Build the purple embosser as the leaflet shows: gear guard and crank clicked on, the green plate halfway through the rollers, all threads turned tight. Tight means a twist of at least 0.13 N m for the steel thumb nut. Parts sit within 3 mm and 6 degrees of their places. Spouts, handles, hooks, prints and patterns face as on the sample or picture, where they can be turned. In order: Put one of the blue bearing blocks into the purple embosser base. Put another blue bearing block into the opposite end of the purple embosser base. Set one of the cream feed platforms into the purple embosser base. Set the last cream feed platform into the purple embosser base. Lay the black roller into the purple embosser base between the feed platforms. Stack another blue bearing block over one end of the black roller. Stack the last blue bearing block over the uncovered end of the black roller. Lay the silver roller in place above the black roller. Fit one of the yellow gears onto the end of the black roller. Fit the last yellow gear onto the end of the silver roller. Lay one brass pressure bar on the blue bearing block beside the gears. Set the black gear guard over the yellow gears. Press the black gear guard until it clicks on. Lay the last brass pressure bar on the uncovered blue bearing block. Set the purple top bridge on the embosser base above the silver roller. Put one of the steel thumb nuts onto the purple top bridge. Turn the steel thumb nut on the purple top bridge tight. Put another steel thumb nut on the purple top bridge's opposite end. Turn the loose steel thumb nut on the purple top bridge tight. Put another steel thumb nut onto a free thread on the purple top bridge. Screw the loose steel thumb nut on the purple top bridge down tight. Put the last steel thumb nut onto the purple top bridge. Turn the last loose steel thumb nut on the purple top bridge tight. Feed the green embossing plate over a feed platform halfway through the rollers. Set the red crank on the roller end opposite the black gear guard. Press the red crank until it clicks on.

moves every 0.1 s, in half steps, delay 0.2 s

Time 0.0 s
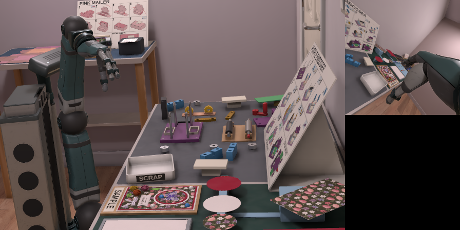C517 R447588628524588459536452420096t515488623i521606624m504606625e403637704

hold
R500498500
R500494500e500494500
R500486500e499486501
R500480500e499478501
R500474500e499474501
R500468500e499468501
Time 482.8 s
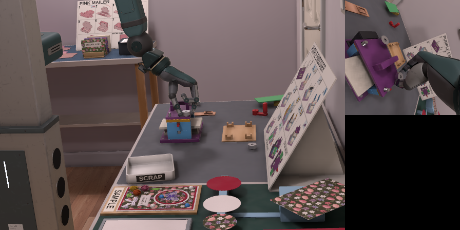C517 R497620651504595468599501516008t514530624i516562625m507543572e443484665

Rm500500497
R500502500504504501500m500500497
R501500499510514501500t504525491i504476490m500500497
R501500496518524501500t505521493i504479492m500500497
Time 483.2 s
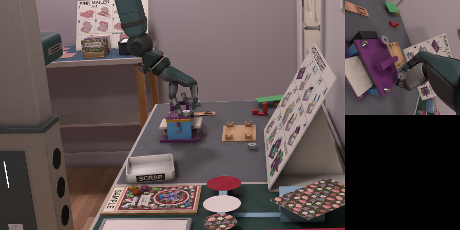C517 R497620651504595469599501516008t513530624i515562625m507543569e443484665

R503500494524532501500t505524492i504477491m500500497
R501500493528540499500t506527490i504474489m500500497
R500500492532546498500t507529489i504473488m500501498
R498502493534550493500m500501498
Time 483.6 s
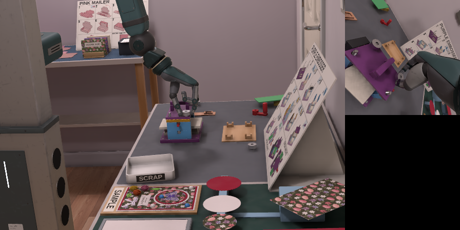C517 R497620651499598483600500497008t512529624i516562625m507543565e443484664

R497502494534550491500t509528489
R496502493532548489500t512528489m500501499
R496502493528544488500
R496502496524536487500
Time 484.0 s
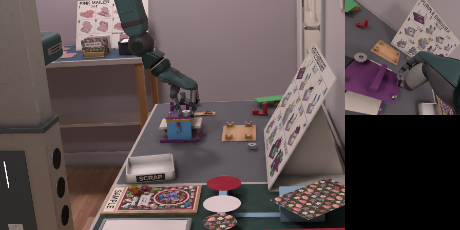C517 R497620650504599510590501457007t508531623i519561625m507545563e442484662

R494504497517528488500t515527490
R497504497511518491500
hold
R500504500501502499500t517526490i502473488
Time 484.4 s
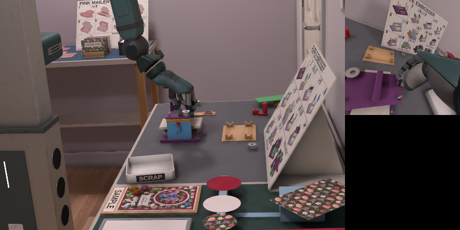C517 R497620650515597521580501440006t508532623i519562625m507545563e442485661

hold
hold
R501500501500500500500t516528489i505474489
R501500501
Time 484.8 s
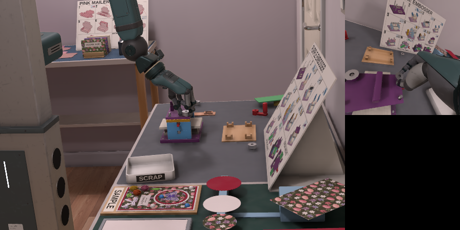C517 R497620650516596522579501438007t511531624i515562625m507545563e442485660

hold
hold
Rt508517495i502484495
Rt501503499i500497499
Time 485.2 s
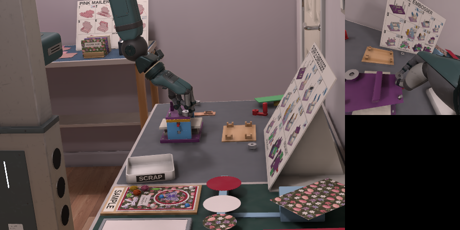C517 R497620650516596522579501438008t513530624i515562625m507545563e442485660

Rt500498500i500502500
Rt500496500i500504500
Rt502494500i500506500m500500502
Rt503495501i500506500
Rt503496501i500503500m500498507
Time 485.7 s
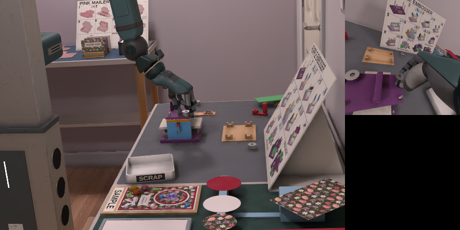C517 R497620650516596522579501438012t512528624i515565626m507545563e442485661

Rt503497501m499498508
R500502500496496502500m499499508
R501502501492486506500t502499500
R504502504482472510500t501500500
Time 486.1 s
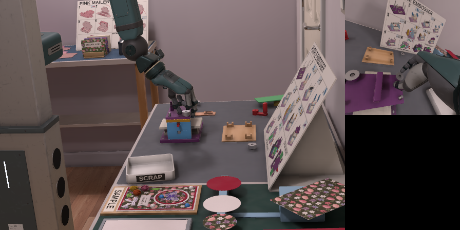C517 R497620650516596522579501439018t515523625i515570626m506543570e442485660

R504502507471454516500m500500502
R504502507462442517500t498501500
R503502508457436514500
R500502508458438510500t495501500
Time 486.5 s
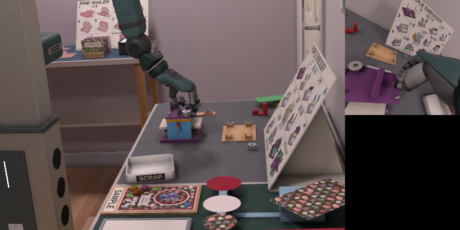C517 R497620650505599511590501456019t518523625i515570626m506543573e442484662

R502504507465450505500t495501500
R500504506475464501500t497505500i500494500
R499504504484478499500
R500502503491488497500t500505500i500494500
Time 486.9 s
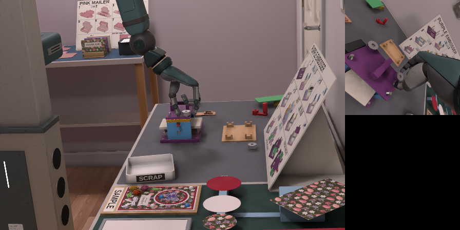C517 R497620651499598480600501500017t516524625i515570626m506543574e443483664

Rt500505500i500494500
R500504500501502499500t500503499i500496499
R501504499507510501500t501514496i502487496m500501498
R501502499513518501500t503524492i504477491m500500497
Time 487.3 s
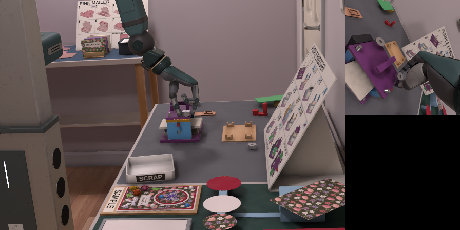C517 R497620651501597475600501508011t515527625i515564626m506543574e443484665

R500502497518524498500t504529489i505473488m500500497
R500502497521530498500m500500497
R500502497525536496500t506528489i505473488m500500497
R498500496527540495500m500500497
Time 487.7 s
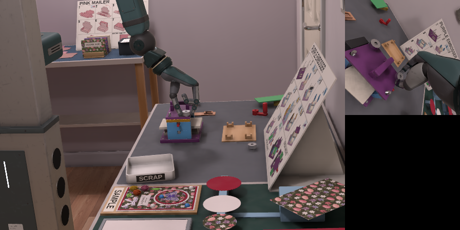C517 R497620651499599483600501496008t513529624i516562625m506543572e443484664

R497500494527540492500i505474489m500500497
R497502494525538491500
R497502494522536491500t512528490m500500497
R496502493520530491500
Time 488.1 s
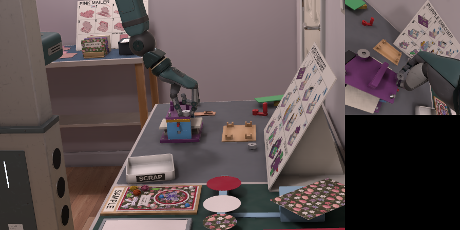C517 R497620651501600504594500466007t509530623i515562625m506544568e442484662

R494502494515526493500t514528489m500500497
R496502496511518494500
hold
Rm500501498
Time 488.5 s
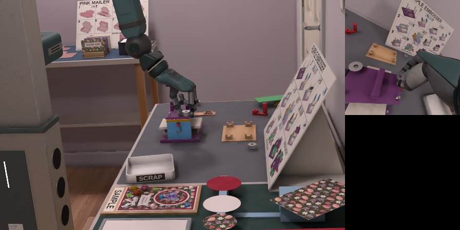C517 R497620651510598517585501447007t508530623i515562625m506544565e442484661

R497502497500502500500
Rt515528489i505474489
Rt509517495i503484494
Rt501503499i500497499m500500501
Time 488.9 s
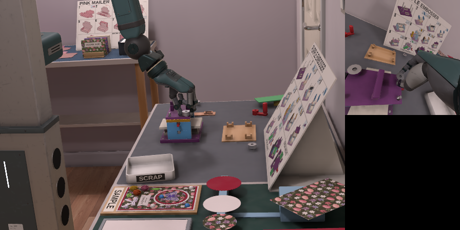C517 R497620650511598518584501446007t509531623i515562625m506545563e442484661

Rt499498500i500502500
Rt499496500i499503500
Rt501494500i500505500m500500502
Rt504494501i500505500m500498504
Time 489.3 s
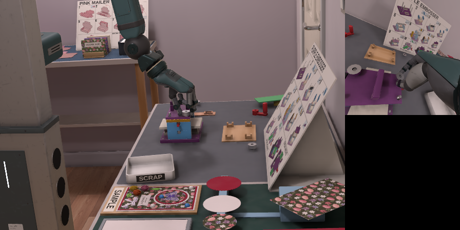C517 R497620650511598518584501446009t509530623i515564625m506545563e442484661

R500502500t505494501m500499503
R500502500500500500500t506495501i500501500m500499507
R501502501499496501500t506495501m500500506
R501502501490488505500m500500506
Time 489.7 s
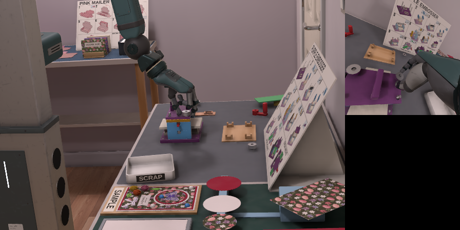C517 R497620650511598518584501445015t512526624i515570625m506543567e442484661

R501500501483474509500m500500502
R504500504473460511500t502498501m500501502
R504500507466448512500t500499501
R502502507462444511500t498501501
